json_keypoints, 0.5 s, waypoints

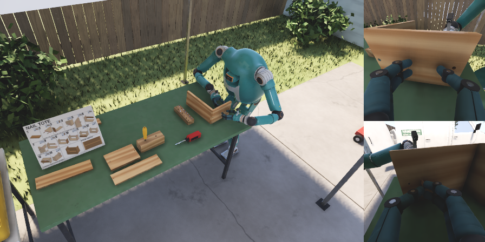R 330 122 68, 20 96 -18, 98 -20 -1, 0, tips 0 -8 144, 12 6 147, -12 4 146. L 360 201 75, 22 -94 -25, -98 -21 -4, 49, tips 0 34 145, 12 -32 147, -12 -32 147. Base. Camera 1545 1197 1359, -44 -58 -68, -82 56 5
{"right": {"points": [306.2, 6.1, 88.9, 320.3, 123.8, 67.6, 339.9, 119.7, 67.4], "thumb": [0.0, -8.1, 144.4], "index": [11.5, 6.1, 146.5], "middle": [-11.5, 3.9, 145.6]}, "left": {"points": [334.0, 314.6, 105.0, 326.1, 194.0, 73.7, 393.7, 208.7, 76.4], "thumb": [0.0, 33.8, 145.2], "index": [11.5, -32.5, 146.8], "middle": [-11.5, -32.5, 146.8]}, "base": [0.0, 0.0, 0.000]}

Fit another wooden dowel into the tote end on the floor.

{"right": {"points": [307.4, 5.5, 90.4, 315.4, 124.0, 67.5, 345.1, 118.1, 67.3], "thumb": [0.0, -16.1, 145.7], "index": [11.5, 14.8, 146.7], "middle": [-11.5, 15.0, 146.6]}, "left": {"points": [334.9, 314.7, 104.9, 325.7, 194.2, 73.4, 393.9, 208.4, 76.1], "thumb": [0.0, 34.1, 145.3], "index": [11.5, -32.8, 146.9], "middle": [-11.5, -32.7, 146.9]}, "base": [0.1, 0.4, 0.000]}
